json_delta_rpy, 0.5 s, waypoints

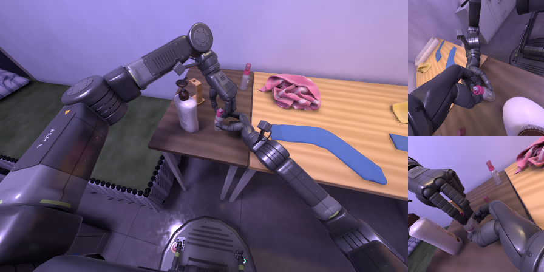R 531 10 52, 25 93 -26, 97 -26 0, 29, tips 15 23 124, 24 66 125, 7 67 125, -10 43 56, -22 42 51. L 530 15 102, -1 0 -100, 50 87 0, 18, tips 15 -29 124, 24 -63 126, 6 -62 125, -10 -43 56, -22 -42 51. Base. Camera 164 12 459, 57 11 -81, 14 -99 -3

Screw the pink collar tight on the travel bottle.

{"right": {"position": {"x": 0.4, "y": -0.4, "z": -0.8}, "rotation": {"roll": -0.3, "pitch": 0.0, "yaw": 0.3}, "grip": 0.15, "thumb": {"thumb_x": 2.5, "thumb_y": 31.4, "thumb_z": -10.2}, "index": {"index_x": -2.4, "index_y": -18.1, "index_z": -6.2}, "middle": {"middle_x": -0.5, "middle_y": -10.2, "middle_z": -3.3}, "ring": {"ring_x": -0.3, "ring_y": -0.5, "ring_z": -0.2}, "little": {"little_x": 0.5, "little_y": 0.1, "little_z": 0.3}}, "left": {"position": {"x": 0.0, "y": 0.0, "z": 2.1}, "rotation": {"roll": 0.1, "pitch": -0.4, "yaw": 16.9}, "grip": 0.26, "thumb": {"thumb_x": -0.2, "thumb_y": 3.0, "thumb_z": 0.2}, "index": {"index_x": 0.2, "index_y": -3.8, "index_z": 0.4}, "middle": {"middle_x": 0.0, "middle_y": -3.8, "middle_z": 0.5}, "ring": {"ring_x": 0.2, "ring_y": 0.5, "ring_z": 0.1}, "little": {"little_x": 0.7, "little_y": 1.0, "little_z": 0.6}}, "base": {"forward": 0.5, "left": 0.1, "turn_left": 0.0}}
